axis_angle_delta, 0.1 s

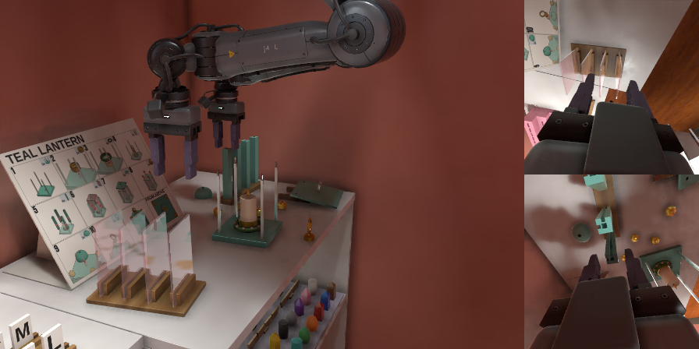R 425 -145 176, 0 0 -100, -99 -13 0, 44. L 200 290 245, 0 0 -100, -96 -28 0, 56. Base. Camera -462 950 522, 55 -78 -30, -82 -57 0

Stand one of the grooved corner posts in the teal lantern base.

right position: 0.0 0.0 -3.8; rotation: -0.11 -0.96 -0.25 0.1
left position: 0.0 0.0 0.0; rotation: -0.04 -0.94 0.33 0.1
base: 0.0 0.0 0.0
